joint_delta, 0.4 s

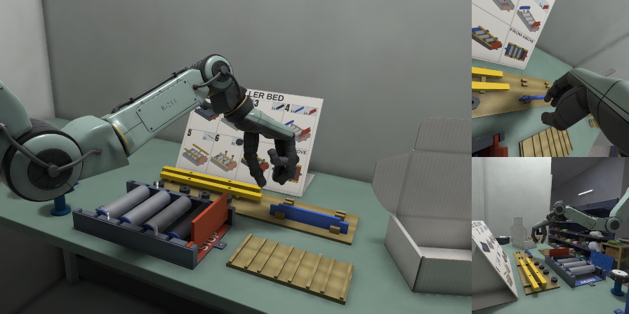R joints 12 28 83 -24 -77 17, 723 -222 949, -6 -20 -98, 82 -57 7, 24, tips 19 35 148, 31 77 150, 8 77 150, -13 48 79. Torso joints 703. Camera 15 -529 1283, 81 46 -35, 51 -86 6

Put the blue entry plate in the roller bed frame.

R556524454638591289501t500500500i500500500m500500500r500500500
